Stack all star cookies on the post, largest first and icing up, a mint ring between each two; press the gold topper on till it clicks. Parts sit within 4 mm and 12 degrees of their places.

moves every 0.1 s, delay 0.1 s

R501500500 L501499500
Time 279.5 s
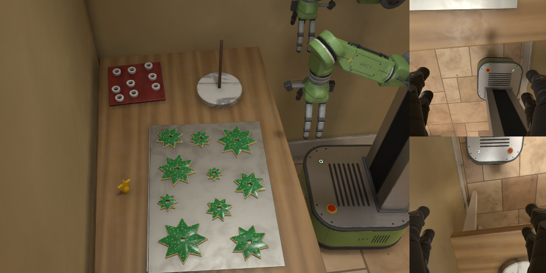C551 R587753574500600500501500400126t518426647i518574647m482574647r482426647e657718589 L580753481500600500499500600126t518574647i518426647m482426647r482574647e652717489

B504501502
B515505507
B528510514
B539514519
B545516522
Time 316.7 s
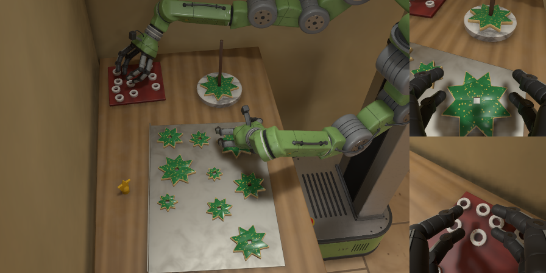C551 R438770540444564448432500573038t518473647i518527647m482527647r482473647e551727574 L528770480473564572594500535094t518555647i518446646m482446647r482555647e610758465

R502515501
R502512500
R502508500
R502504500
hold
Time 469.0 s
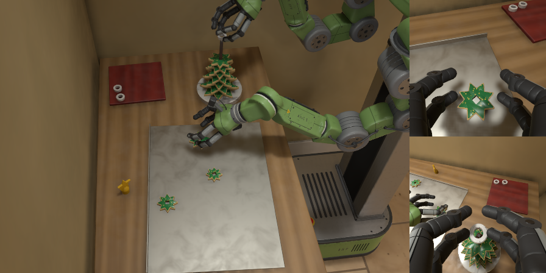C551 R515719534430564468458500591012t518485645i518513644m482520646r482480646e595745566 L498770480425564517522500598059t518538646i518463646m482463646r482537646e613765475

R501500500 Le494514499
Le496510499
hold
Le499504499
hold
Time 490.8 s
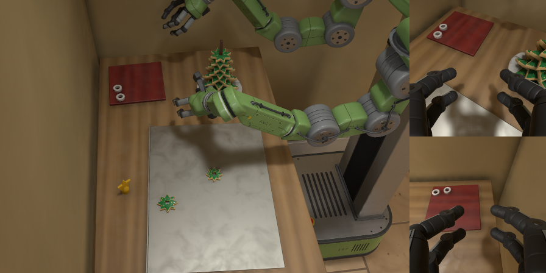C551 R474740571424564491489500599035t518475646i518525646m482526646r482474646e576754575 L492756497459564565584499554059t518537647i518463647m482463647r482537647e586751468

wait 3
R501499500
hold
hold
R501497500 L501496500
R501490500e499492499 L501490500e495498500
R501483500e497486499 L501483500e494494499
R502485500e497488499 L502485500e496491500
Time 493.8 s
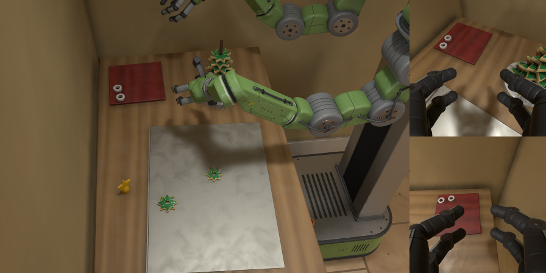C551 R474726570424564491489500599035t518475646i518525646m482526646r482474646e576740571 L492742496459564564584500554059t518537647i518463647m482463647r482537647e585739464

B510541492
B512549490
B513555489
B513559488
B514561487
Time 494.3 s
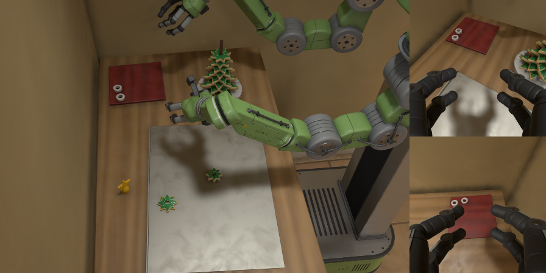C551 R472726551424565494492500600035t518475646i518525646m482526646r482474646e574740552 L488742477461564566586499551059t518537647i518463647m482463647r482537647e580739445

B514561487
B514558488
B513554489
B511548490
B509540492
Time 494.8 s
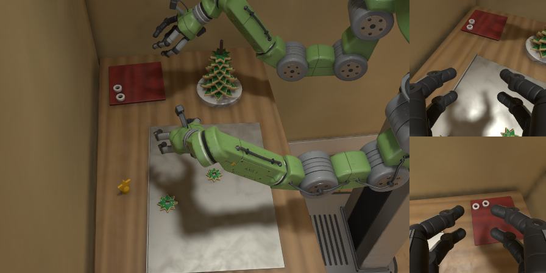C551 R469726524424565498497500600035t518475646i518525646m482526646r482474646e571740518 L481742449464564568588499547059t518537647i518463647m482463647r482537647e571738410

B507530494
B504519496
B502509498
hold
hold
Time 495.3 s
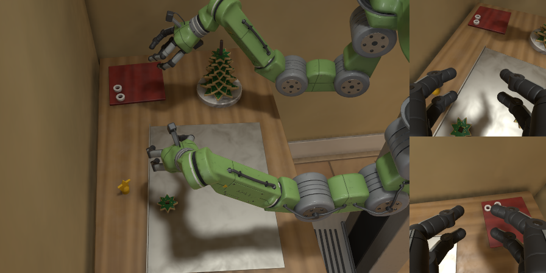C551 R468726515424564499499500600035t518475646i518525646m482526646r482474646e570740509 L479742439465564569589499545059t518537647i518463647m482463647r482537647e568739402

hold
hold
hold
R491499501500503500500t500498500i500502500m500501500r500499500 L499500488t500499500i500501500m500501500r500499500
R480502505500506500500 L498502480t500496499i500506499m500506499r500494499
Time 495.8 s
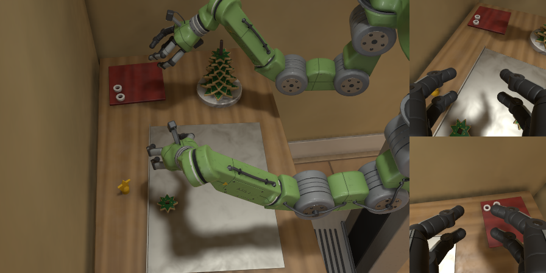C551 R468726516424564499499500600035t518475646i518525646m482526646r482474646e570740509 L479742440465564569589500545059t518537647i518463647m482463647r482537647e568739402

R472511507500509500500 L497515482t500498500i500502500m500502500r500498500
R468522507500510500500 L498529487t500497500i500504500m500504500r500496500
R469531507501510501500 L498539487t500499500i500499500m500500501r500500501
R471537507501510501500 L498543485i500499500
R473540506500511501500 L499540484m500499500r500501500
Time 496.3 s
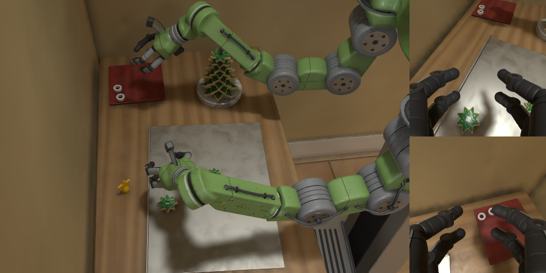C551 R453735519425565511514500599039t518473646i518527646m482527646r482473647e563739508 L477753431466564569589499545051t518534646i518467646m482467647r482533647e570742398

R474541506500511501500 L499533485
R475541506501511501500 L499523488
R475540506501510501500 L500514493
R478536506500510501500 L501506497
R482530505500509501500 L501502499
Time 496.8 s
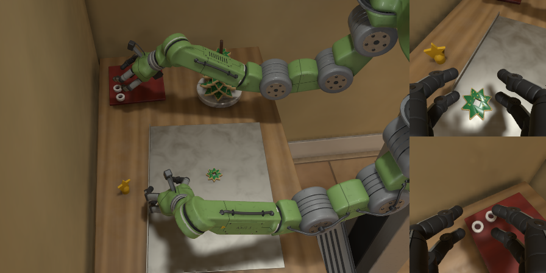C551 R437758523429565526534499594039t518473646i518527646m482527646r482473647e556741505 L476770424465564569589500545052t518534646i518466646m482466647r482534647e571747396

R487521503500508501500
R493514502500506501500
R498506501
R500502501500501500500
hold
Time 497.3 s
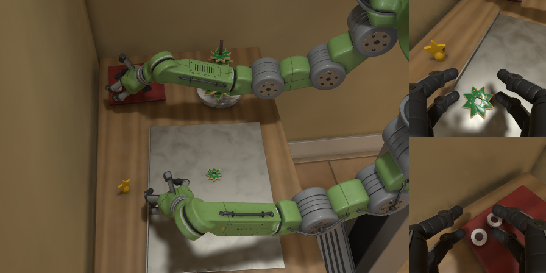C551 R431769525432565535545500589039t518473646i518527646m482527646r482473647e550738504 L475770424465564569589500545052t518534646i518466646m482466647r482534647e571748396

hold
R502499500
hold
R502503500 L502503500
R502510501 L502509500
R502514501 L502513500
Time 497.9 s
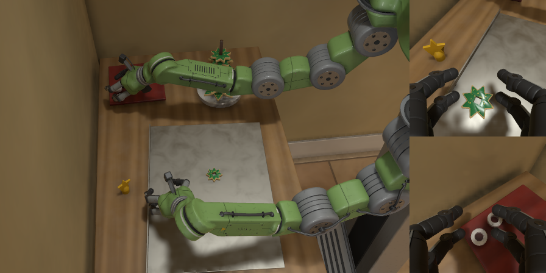C551 R431770525432565535545500589039t518473646i518527646m482527646r482473647e550738504 L476772424465564569589500545052t518534646i518466646m482466647r482534647e572748396

R502514501 L502513500
R502511500 L502511500
R502506500 L501506500
R501502500 L501502500
L501502501500501500500
